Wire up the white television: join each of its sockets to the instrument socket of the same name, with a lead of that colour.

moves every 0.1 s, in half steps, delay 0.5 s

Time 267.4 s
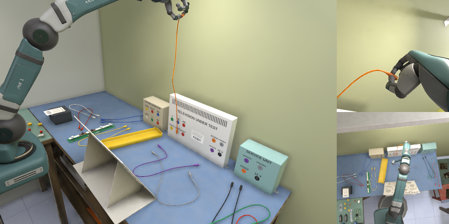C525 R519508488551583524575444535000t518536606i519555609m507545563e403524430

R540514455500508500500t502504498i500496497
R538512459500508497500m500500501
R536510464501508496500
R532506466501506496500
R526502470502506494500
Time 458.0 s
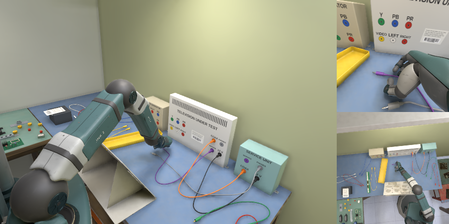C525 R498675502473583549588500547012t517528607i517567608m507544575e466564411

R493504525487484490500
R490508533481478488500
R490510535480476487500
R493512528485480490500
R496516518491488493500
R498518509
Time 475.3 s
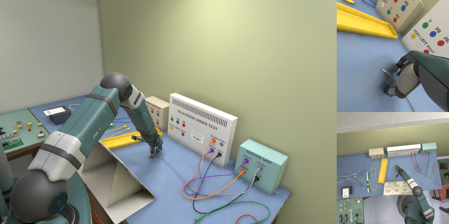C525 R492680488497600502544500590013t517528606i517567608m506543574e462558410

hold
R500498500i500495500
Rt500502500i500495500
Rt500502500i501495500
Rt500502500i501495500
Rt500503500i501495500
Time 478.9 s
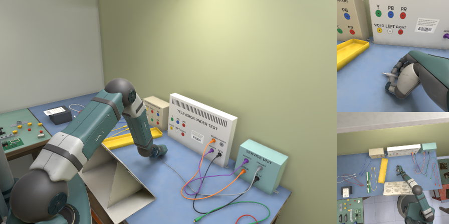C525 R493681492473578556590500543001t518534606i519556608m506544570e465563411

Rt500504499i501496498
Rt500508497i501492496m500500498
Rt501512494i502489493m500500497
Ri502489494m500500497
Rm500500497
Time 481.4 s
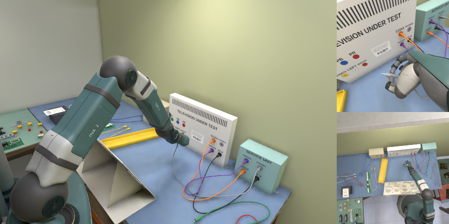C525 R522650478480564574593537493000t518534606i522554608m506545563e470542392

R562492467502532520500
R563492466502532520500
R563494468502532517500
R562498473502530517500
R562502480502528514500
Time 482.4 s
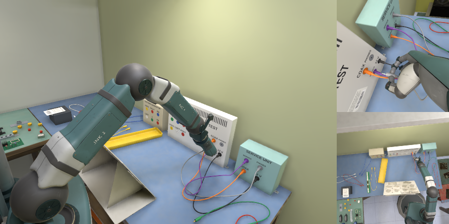C525 R556646463506557582555566450000t518534606i522554608m506545563e482546386

hold
R500500500
hold
R501500498503502500500
R503498502510508497500
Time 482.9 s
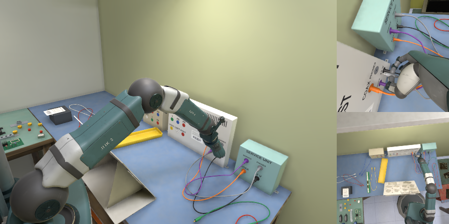C525 R566651468508557581551568447000t518534606i522554608m506545563e488556390

R506496505517512495500
R506496505521514493500
R506498505521514493500
R506502505512510497500
R503506505
R503506505
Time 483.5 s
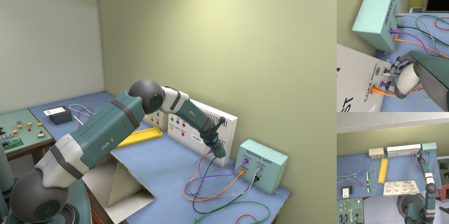C525 R566650468512553584550569448000t518534606i522554608m506545563e487555390

R502508504
R502506504
R502506504t502512494
R503504502
R502504501
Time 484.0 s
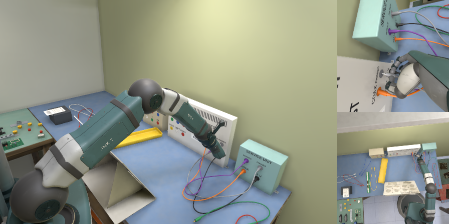C525 R568650470521543588548573452000t518534606i522555608m506545563e487556390

R502500501496498502500
R503498502489496507500
R504494501484496510500
R504490501483494512500
R504490501482494514500
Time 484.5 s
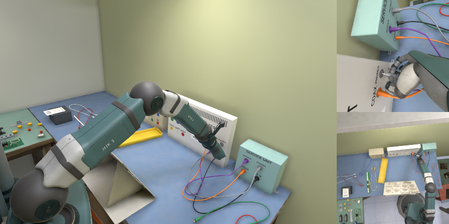C525 R569652471521543588549573452000t518535606i522555608m506545563e488558391

R504490501484494513500
R504492501
R503496502498498503500
R502498501
R502498501500500500500
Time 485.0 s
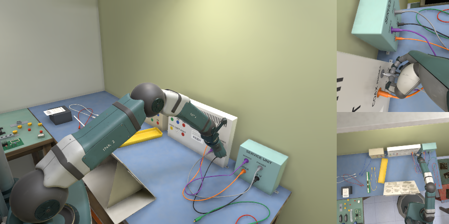C525 R569651471513554583545571446000t518535606i522555608m506545563e489560391

Rt503514492i500487491
R505498504t503517490i500484489
R505500507t504518489
R507500508i503483489
R508498509t504519489
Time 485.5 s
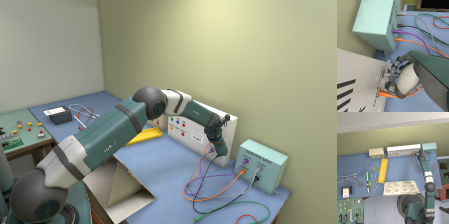C525 R569650471509560580542570443000t518535606i522555608m506545563e490561392

R510498510
R511498511
R513500513
R513500513
R513500513
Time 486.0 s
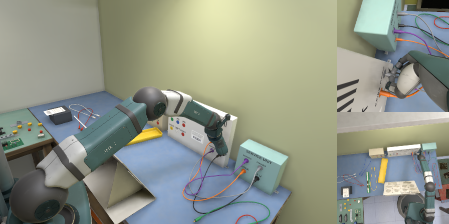C525 R570650471509560580542570443000t518535606i519555608m506545563e490563392

R514500514t503518490i504482488
hold
hold
hold
R505502507t504513493i503486491
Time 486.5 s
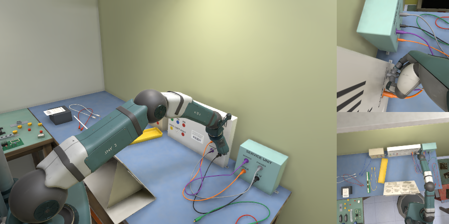C525 R571650473509560580542570443000t516535606i519555609m506545563e491565393

R500504500t501505498i501495497
R498504499t500499500i500501500
R498504499t500497501i500503500
R495500491t499495501i499505500
R491494480t500490500i498513499m500499505
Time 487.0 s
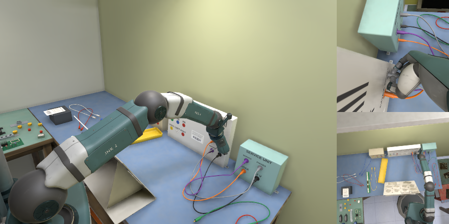C525 R572650473509560580542570443000t515536605i519555609m506545563e491565393

R487488472500502500500t501491499i499510499m500498507
R485484470t502497500i499505500m500498507
R487486472500502500500t502502500m500500506
R489490476i500499500m500501504
R494494485t501502500m500501503
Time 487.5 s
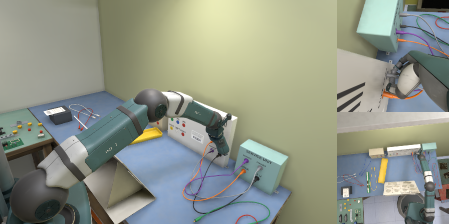C525 R571650471509560580542570443006t515531607i518559608m506545563e490561392

R498498496
hold
hold
R493482487500502500500t501504500i501495500
R487464472
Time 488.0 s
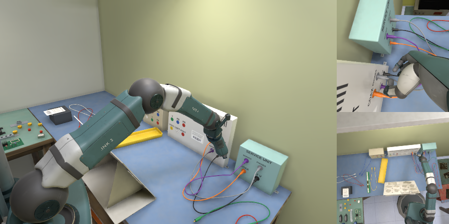C525 R567646464511559580542570442013t517527606i517566608m506543573e487553388

R487454464497496498500
R494462462495490496500t500501500i500499500
R512482459492484491500t500500499i500497498
R529502457490476487500t500501500i500499500
R536514457487472484500t500501499i500497499
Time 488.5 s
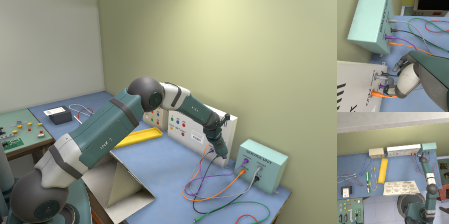C525 R566644462511559580541570442010t518529606i518564608m506543574e486549386

R539518457484470485500t500501501i500501501
R539518457484472485500
R540518455484472485500
R539518454484472485500
R540518455484472485500
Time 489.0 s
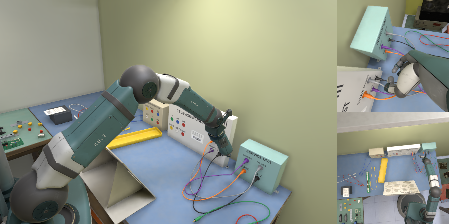C525 R569639451505564576555562444005t518532606i518561607m506543574e486545380

R539516457484472485500
R538518456484472485500
R539518457483472486500
R539518457483472486500
R538520459481472485500
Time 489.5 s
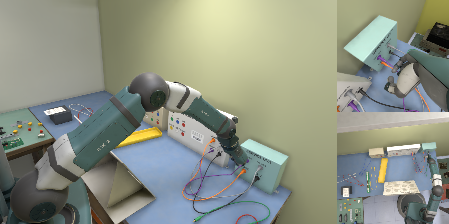C525 R579644439495575566577545455005t518532607i518561608m506543574e492549376

R536524457481472485500
R536530457481474488500
R538536459481474488500
R537540460480472487500
R535542459480472487500
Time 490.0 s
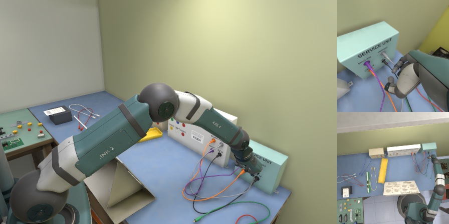C525 R589650427490586550592527472005t518532607i518561608m506543574e498554372

R535542459480474487500
R537544460480474487500
R537544460479472488500
R534544460479474488500
R531540464481476488500
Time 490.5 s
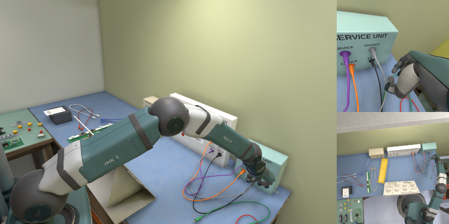C525 R599659415490595530599512494005t518532607i518561608m506543574e505563369

R526534470485480490500
R515520481491490495500
R505506494
hold
hold
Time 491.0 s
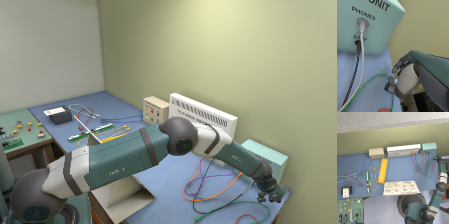C525 R609671404496599509598502518005t518532607i518561608m506543574e511576366

R500508516500498500500
R498514532500494500500
R498520532
R498522522500496500500
R499520512
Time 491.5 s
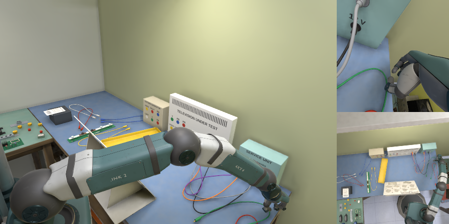C525 R612675400499600504597500524005t518532607i518561608m506543574e512579365

R498518506
R500510503
R500504500
hold
hold
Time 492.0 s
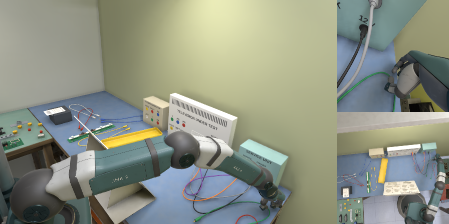C525 R611680406498600503596501528005t518532607i518561608m506543574e512585368

Rt499505500i500495500
hold
Rt500504500i501495500
Ri501495500
Ri501495500
Rt500502500i500495500
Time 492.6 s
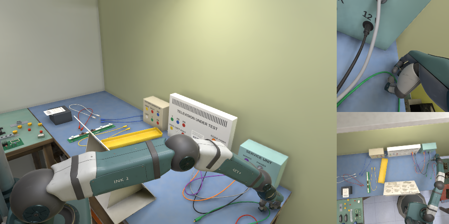C525 R611681407499600503596500528005t518533607i518561608m506543574e512586368

Ri500495499
Rt500504500i500495499
Rt500505499
Rt500501499i500499499
Rt501504497i501496497m500500499
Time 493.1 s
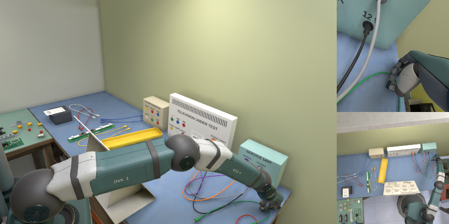C525 R611681407499600503596500528000t518538607i519553608m506543574e512586368

Rt501507495i502493495m500500497
Rt501509495i502491495
Rm500500497
Ri500492495m500500497
Rm500500497
Rm500500497
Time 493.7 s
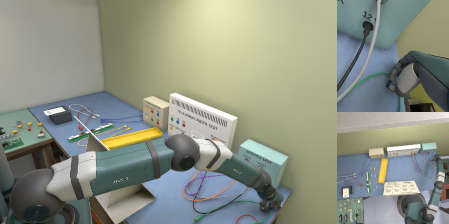C525 R611681407499600503596500528000t518538607i520552608m506543573e512586368

R500500500m500500497
R500486497m500500497
R497470495m500500497
R493452492
R490440487500502500500m500501498
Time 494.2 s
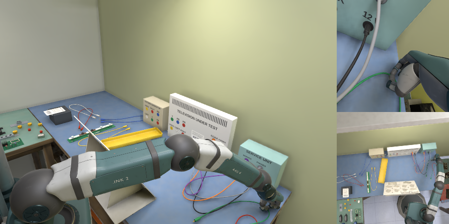C525 R611681407499600503596500528000t518538607i519551608m506544568e512586368

R487430484
R485428483500502500500
R484424482m500501499
R481422482500502500500
R481420482
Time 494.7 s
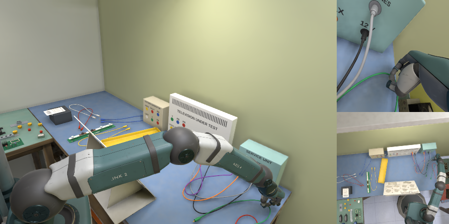C525 R610672405499600503596500527000t518538607i519551608m507544564e511576367

R481418482
R481418485499502502500
R481420485
R480420484
R480418484500502500500
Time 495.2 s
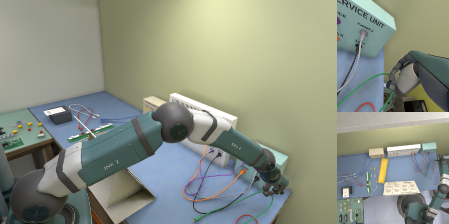C525 R605651400500600504597499526000t518538607i519551608m507545563e504558364

R481418485
R480420487
R479420488
R479418488
R477418490500502503500
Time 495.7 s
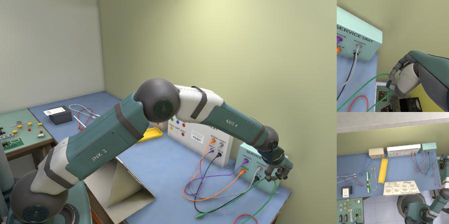C525 R600629396500600504597499525000t518538607i519551608m507545562e494543360

R477418490
R479418491
R479418491
R477420490
R477420490500500500500
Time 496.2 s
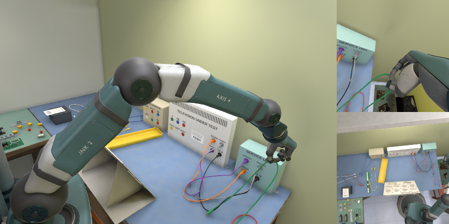C525 R594606393499600504597500524000t518538607i519551608m507545562e484533356

R481426492
R485440493
R491466495
hold
hold
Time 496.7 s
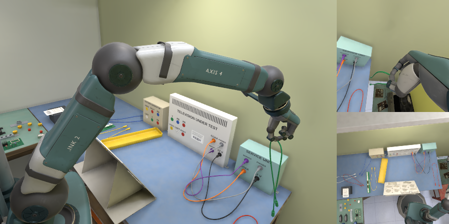C525 R588584390499600504597500523000t518538607i519551608m507545562e476526353

hold
hold
hold
hold
hold
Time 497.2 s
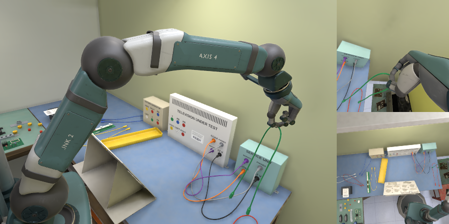C525 R585576389499600503597500523000t518538607i519551608m507545562e473525353

hold
hold
hold
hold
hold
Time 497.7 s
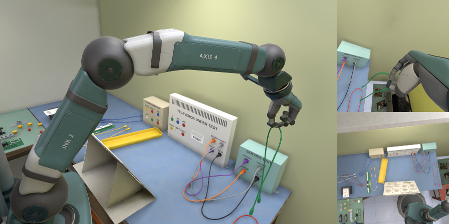C525 R585576389499600503597500523000t518538607i519551608m506545562e473525353

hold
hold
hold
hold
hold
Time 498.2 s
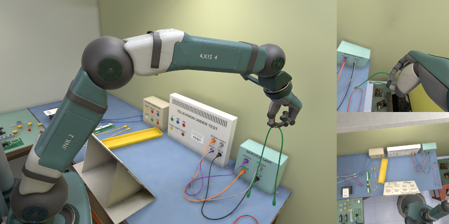C525 R585576389499600503597500523000t518538607i519551608m507545562e473525353

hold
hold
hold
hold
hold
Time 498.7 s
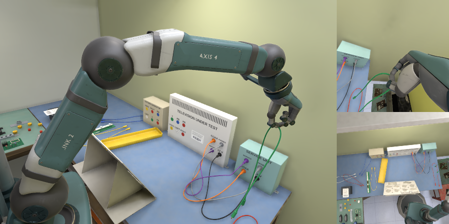C525 R585576389499600503597500523000t518538607i519551608m507545562e473525353

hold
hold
R480492519497490498500
R459486539492478497500
R443480552489472494500
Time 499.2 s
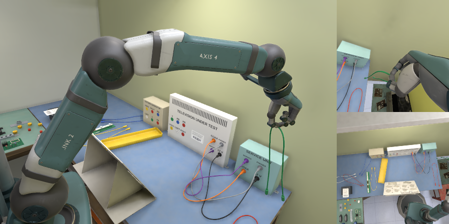C525 R585576389499600503597500523000t518538607i519551608m507545562e473525353

R439480558489468494500
R437480560488466493500
R439478561488466493500
R438478563489468494500
R439480561489468494500
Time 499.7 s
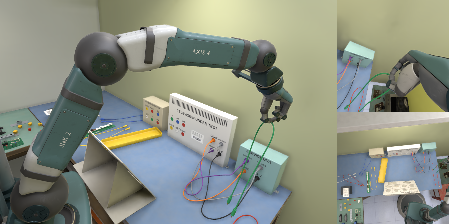C525 R578573396502600498593499536000t518538607i519551608m507545562e468522353

R437480560489466494500
R437482560489468494500
R442484561491468493500
R448488563492468491500
R458500566493468489500
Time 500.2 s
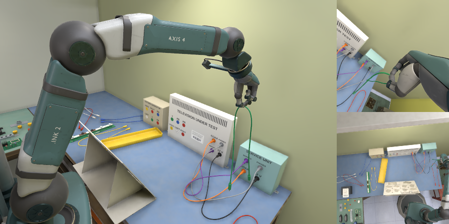C525 R562568411511599489577498563000t518538607i519551608m507545562e458519354

R465512570493468487500
R470520573494468485500
R473522573496470486500
R474522571496472486500
R476522573496472486500
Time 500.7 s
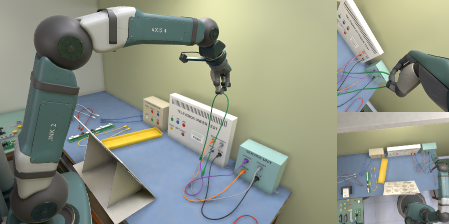C525 R548564427524596485554499584000t518538607i519551608m507545562e452517356

R476522573497472485500
R474524571497472485500
R475522567497474485500
R479520562497478488500
R483520553499484492500
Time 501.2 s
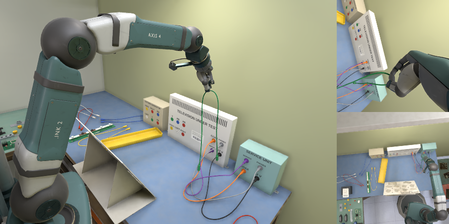C525 R542570447540591489528499596000t518538607i519551608m507545562e453519361

R485520544499488494500
R489516537501490496500
R488516534501492496500
R490516533501494496500
R491518534501494496500
